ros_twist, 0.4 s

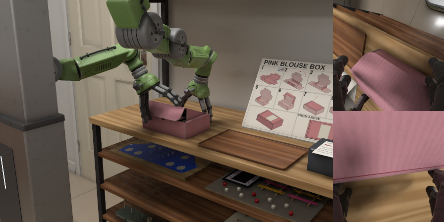R 635 -7 826, 6 28 -96, -4 96 28, 126, tips 18 -74 146, 18 73 147, -18 75 146, -18 -74 147. L 430 -17 885, 20 -49 -85, -27 81 -52, 126, tips 19 74 147, 18 -74 146, -18 -74 146, -18 74 146. Base. Camera -553 -923 1266, 72 64 -28, 67 -75 -1

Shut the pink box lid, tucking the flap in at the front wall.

right_twist: {linear: {x: 0.000, y: 0.000, z: 0.000}, angular: {x: 0.00, y: 0.00, z: 0.00}}
right_gripper: {position: 0.126}
right_thumb: {thumb_x: 0.000, thumb_y: -0.003, thumb_z: 0.000}
right_index: {index_x: 0.000, index_y: 0.004, index_z: 0.002}
right_middle: {middle_x: 0.000, middle_y: 0.000, middle_z: 0.000}
right_ring: {ring_x: 0.000, ring_y: 0.000, ring_z: 0.000}
left_twist: {linear: {x: 0.079, y: 0.003, z: 0.037}, angular: {x: 0.00, y: 0.00, z: 0.00}}
left_gripper: {position: 0.126}
left_thumb: {thumb_x: 0.000, thumb_y: 0.000, thumb_z: 0.000}
left_index: {index_x: 0.000, index_y: 0.000, index_z: 0.000}
left_middle: {middle_x: 0.000, middle_y: 0.000, middle_z: 0.000}
left_ring: {ring_x: 0.000, ring_y: 0.000, ring_z: 0.000}
cmd_vel: {linear: {x: 0.000, y: 0.000}, angular: {z: 0.000}}
